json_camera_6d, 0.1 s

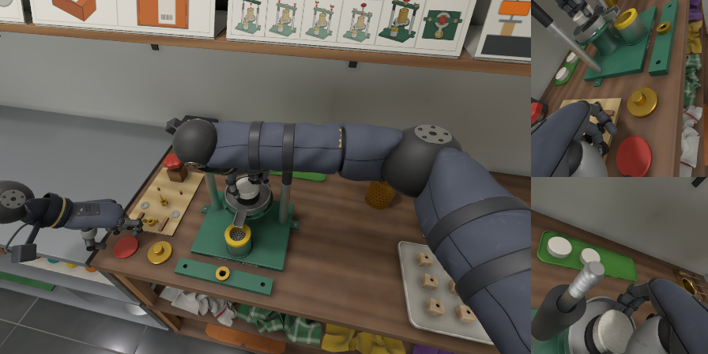R -43 20 587, 1 69 73, 67 -54 51, 50, tips 15 14 124, 24 79 125, 6 79 125, -10 41 60, -21 40 55. L -340 150 596, -1 69 73, -88 34 -33, 36, tips 15 -12 112, 15 -82 113, 6 -44 74, -10 -41 66, -21 -40 59. Base. Camera 572, 0 -69 -73
{"right": {"position": [-0.043, 0.020, 0.587], "rotation": [-0.742, -0.483, 0.464, 0.670, -0.542, 0.508], "gripper": 0.050, "thumb": [0.015, 0.014, 0.124], "index": [0.024, 0.079, 0.125], "middle": [0.006, 0.079, 0.125], "ring": [-0.010, 0.041, 0.060], "little": [-0.021, 0.040, 0.055]}, "left": {"position": [-0.340, 0.150, 0.596], "rotation": [0.470, 0.645, -0.603, -0.883, 0.338, -0.327], "gripper": 0.036, "thumb": [0.015, -0.012, 0.112], "index": [0.015, -0.082, 0.113], "middle": [0.006, -0.044, 0.074], "ring": [-0.010, -0.041, 0.066], "little": [-0.021, -0.040, 0.059]}, "base": [0.000, 0.000, 0.000]}

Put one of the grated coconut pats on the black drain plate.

{"right": {"position": [-0.043, 0.025, 0.595], "rotation": [-0.742, -0.487, 0.460, 0.670, -0.538, 0.512], "gripper": 0.035, "thumb": [0.015, 0.020, 0.123], "index": [0.024, 0.076, 0.125], "middle": [0.006, 0.077, 0.125], "ring": [-0.010, 0.041, 0.060], "little": [-0.021, 0.040, 0.055]}, "left": {"position": [-0.340, 0.150, 0.596], "rotation": [0.470, 0.645, -0.602, -0.883, 0.337, -0.327], "gripper": 0.035, "thumb": [0.015, -0.012, 0.112], "index": [0.015, -0.082, 0.113], "middle": [0.006, -0.044, 0.075], "ring": [-0.010, -0.041, 0.066], "little": [-0.021, -0.040, 0.059]}, "base": [0.000, 0.000, 0.000]}
